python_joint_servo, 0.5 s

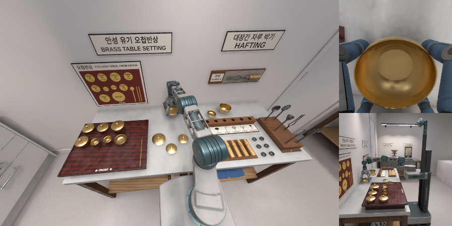R joints 12 -22 75 32 1 73 -45, 760 67 40, 0 0 -100, 57 82 0, 118, tips 0 -70 158, 69 0 158, 0 67 158, -67 0 158. Torso joints 588. Base. Camera 21 156 781, 69 -6 -72, -9 -100 0
arm.servo_j([0.204, -0.392, 1.309, 0.563, 0.011, 1.271, -0.787])
arm.gripper.move(0.118)
arm.move_thumb(0.000, -0.070, 0.158)
arm.move_index(0.069, 0.000, 0.158)
arm.move_middle(0.000, 0.067, 0.158)
arm.move_ring(-0.067, 0.000, 0.158)
torso.move(0.588)
base.move(0.000, 0.000, 0.000)

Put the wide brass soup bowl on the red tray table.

arm.servo_j([0.372, -0.720, 1.060, 0.827, 0.001, 1.253, -0.649])
arm.gripper.move(0.102)
arm.move_thumb(0.000, -0.053, 0.158)
arm.move_index(0.042, 0.000, 0.157)
arm.move_middle(0.000, 0.042, 0.157)
arm.move_ring(-0.042, 0.000, 0.157)
